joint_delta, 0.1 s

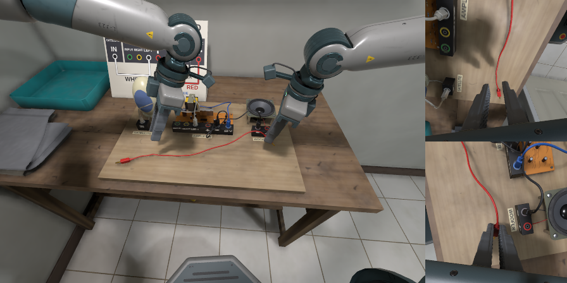R joints 119 48 -117 129 -80 65 11, 488 -195 882, 8 15 -99, 90 -43 0, 11. L joints 117 19 -112 111 -67 94 8, 489 140 917, -10 41 -91, -97 -25 0, 25. Torso joints 568. Camera 133 -5 1289, 65 -3 -76, -5 -100 0

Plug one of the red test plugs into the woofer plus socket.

R482587512521453423488489 L493456474485498546484500
